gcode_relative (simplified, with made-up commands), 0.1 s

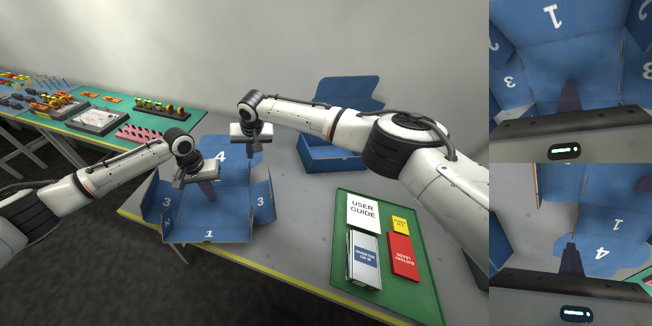R 639 -24 84, 31 0 -95, 0 100 0, 0. L 496 108 15, 0 -21 -98, 0 98 -21, 0. Base. Head 0 47. Camera 148 0 561, 68 0 -73, -1 -100 0

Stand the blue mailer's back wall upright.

T1 G91 G1 X-2.5 Y0.4 Z-2.0
